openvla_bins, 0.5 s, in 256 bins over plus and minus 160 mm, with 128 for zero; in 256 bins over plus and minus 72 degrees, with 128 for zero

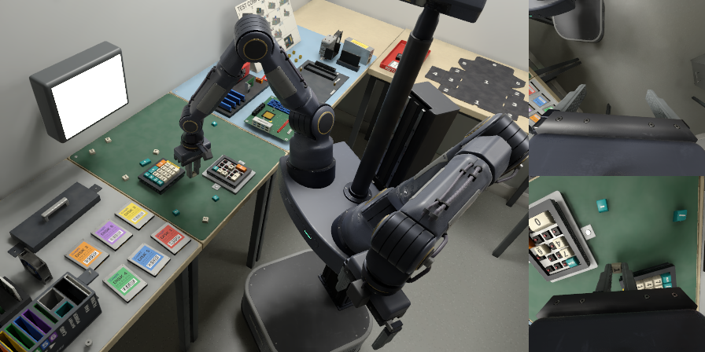R -236 -12 1382, -11 70 71, -73 42 -53, 17. L 174 250 763, -11 69 71, 42 68 -60, 110. Base. Camera 1054, 11 -69 -71

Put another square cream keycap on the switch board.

184 119 128 120 182 182 30 128 128 128 128 128 128 255 128 128 128
